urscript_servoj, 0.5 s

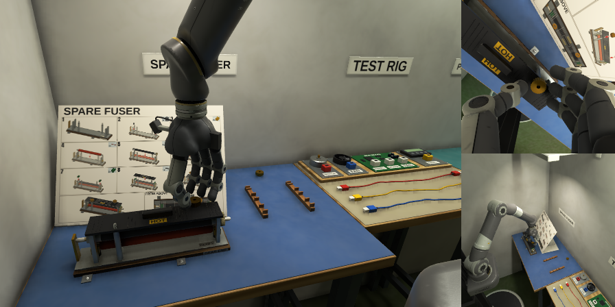R joints -35 38 -4 99 -10 50 60, 544 296 124, 1 0 -100, 72 -69 1, 34, tips 0 -29 176, 30 27 178, 0 28 178, -30 27 178. Torso joints 792. Camera 31 351 440, 89 -23 -39, -24 -97 3
servoj([-0.6119, 0.6560, -0.0781, 1.7290, -0.1706, 0.8790, 1.0433])
rq_move(198)
set_thumb([0.000, -0.029, 0.176])
set_index([0.030, 0.027, 0.178])
set_middle([0.000, 0.028, 0.178])
set_ring([-0.030, 0.027, 0.178])
set_torso([0.792])

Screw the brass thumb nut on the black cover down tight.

servoj([-0.4022, 0.6654, 0.1907, 1.7262, -0.4073, 0.8941, 0.0676])
set_thumb([0.000, -0.030, 0.176])
set_middle([0.000, 0.028, 0.179])
set_ring([-0.030, 0.028, 0.178])
